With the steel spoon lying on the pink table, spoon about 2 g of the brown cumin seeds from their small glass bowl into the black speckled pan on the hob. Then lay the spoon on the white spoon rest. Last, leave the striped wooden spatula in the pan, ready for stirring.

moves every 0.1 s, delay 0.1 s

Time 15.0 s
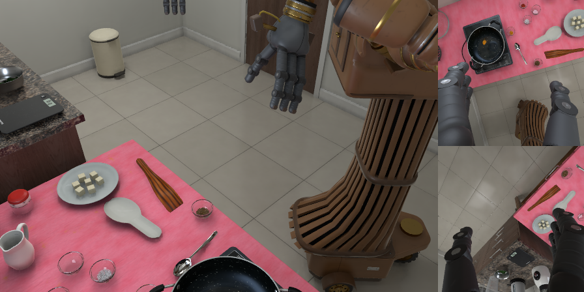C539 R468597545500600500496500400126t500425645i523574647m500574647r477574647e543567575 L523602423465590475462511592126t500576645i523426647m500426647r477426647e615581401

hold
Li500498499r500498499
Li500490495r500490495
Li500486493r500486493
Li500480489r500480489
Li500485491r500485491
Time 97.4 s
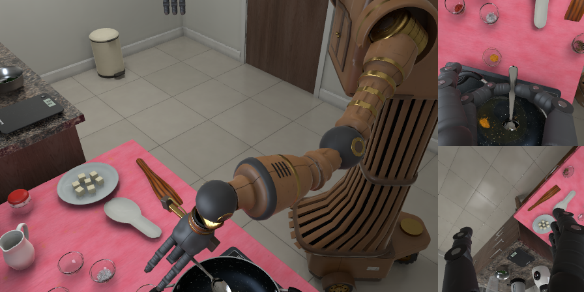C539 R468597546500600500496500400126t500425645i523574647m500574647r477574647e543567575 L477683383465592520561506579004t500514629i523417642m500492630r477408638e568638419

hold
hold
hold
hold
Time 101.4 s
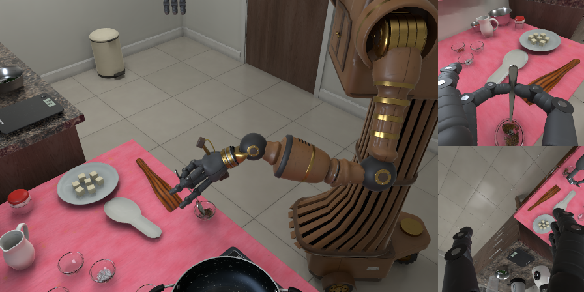C539 R468597546500600500496500400126t500425645i523574647m500574647r477574647e543567575 L469695452414551490500518598004t500514629i523417642m500492630r477408638e602682447

L489510506493496485500
L491511506493497485500
L491511505494497485500
L491511505494497485500
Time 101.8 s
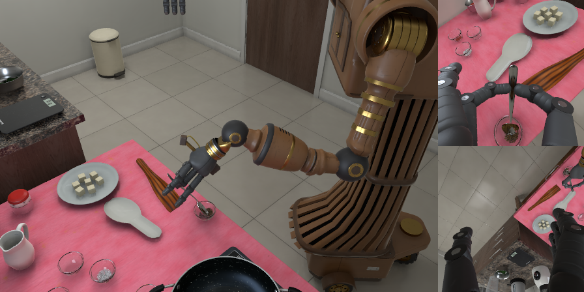C539 R468597546500600500496500400126t500425645i523574647m500574647r477574647e543567575 L465700454429567480500528596003t500514629i523417642m500493630r477408638e588685460

L492512505494498485500
L493512504494499484500
L493512504494499484500
L493512503495499484500
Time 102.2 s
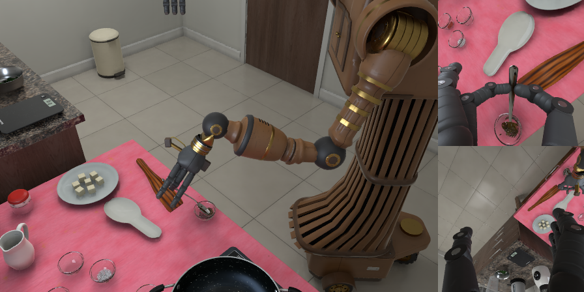C539 R468597546500600500496500400126t500425645i523574647m500574647r477574647e543567575 L461706456447580472506536593003t500514629i523417642m500493630r477408638e575682470

L493512502495499484500
L494511501496500484500
L495511500499501484500
L496509499502502484500
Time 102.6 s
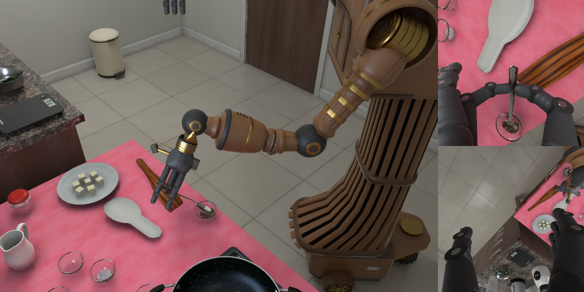C539 R468597546500600500496500400126t500425645i523574647m500574647r477574647e543567575 L459711456465588468514539591003t500514629i523417642m500493630r477408638e565677475

L496507499504503486500
L495504499503502488500
L495502500502502489500
L495500501501501490500
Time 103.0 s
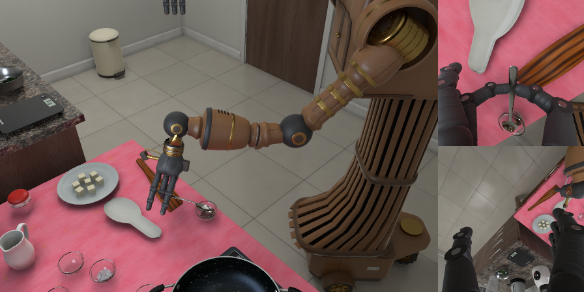C539 R468597545500600500496500400126t500425645i523574647m500574647r477574647e543567575 L458714456483595473524531592003t500514629i523417642m500493630r477408638e554669476

L494500501500500490500
L494501501498500490500
L495502501497500491500
L496501500498500492500
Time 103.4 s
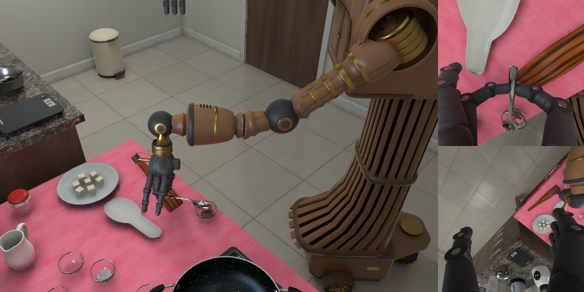C539 R468597546500600500496500400126t500425645i523574647m500574647r477574647e543567575 L455715457498596472530528591003t500514629i523417642m500493630r477408638e543657478

L497500500498500495500
L499499500499501498500
hold
L500499500500500500500
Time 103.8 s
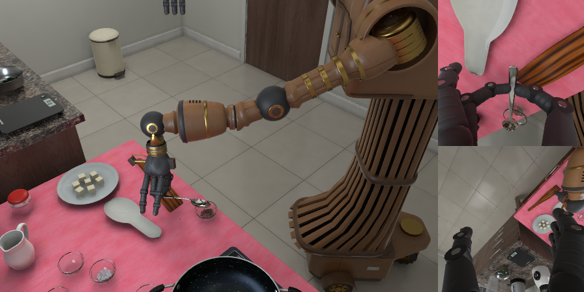C539 R468597546500600500496500400126t500425645i523574647m500574647r477574647e543568575 L454716456504595470532527591003t500514629i523417642m500493630r477408638e537648480

hold
L500499500
hold
hold
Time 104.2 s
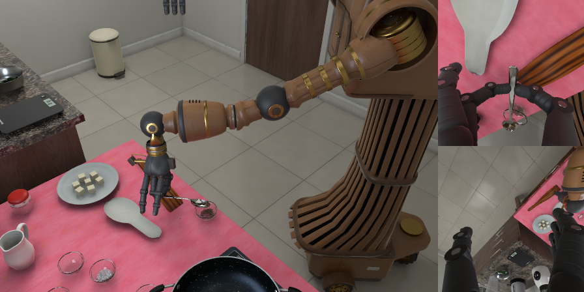C539 R468597546500600500496500400126t500425645i523574647m500574647r477574647e543567575 L454716456504595470532527591003t500514629i523417642m500493630r477408638e537647480

hold
hold
hold
hold
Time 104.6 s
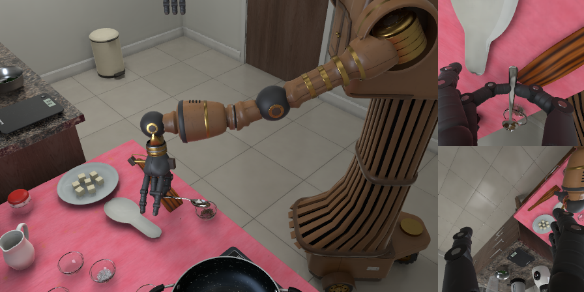C539 R468597546500600500496500400126t500425645i523574647m500574647r477574647e543567575 L454716456504595470532527591003t500514629i523417642m500493630r477408638e537647480

hold
hold
L502496498500501500500
L503493495500502499500
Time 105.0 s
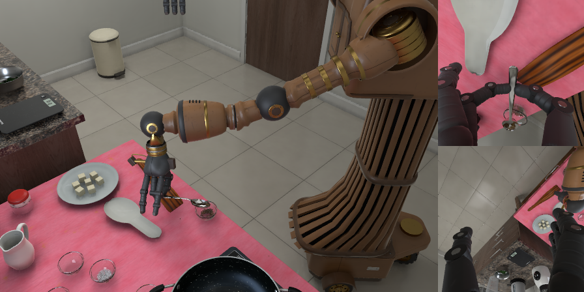C539 R468597546500600500496500400126t500425645i523574647m500574647r477574647e543567575 L454715456504595470532527591003t500514629i523417642m500493630r477408638e537647480

L505489491500503499500
L508485488499505499500
L511482484499506499500
L512479480500507499500
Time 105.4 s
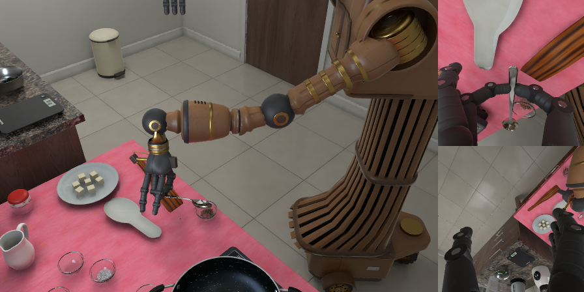C539 R468597546500600500496500400126t500425645i523574647m500574647r477574647e543567575 L458709451503595469539528588003t500514629i523417642m500493630r477408638e542654476

L514477476501509499500
L516477473501510499500
L517476472501511499500
L518476472501511499500
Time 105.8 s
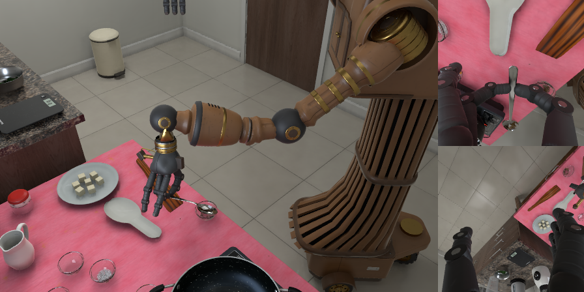C539 R468597546500600500496500400126t500425645i523574647m500574647r477574647e543567575 L463700441499595470550526582003t500514629i523417642m500493630r477408638e547659469

L519477471501511499500
L519479471501512500500
L520484470502513500500
L522489469502515501500
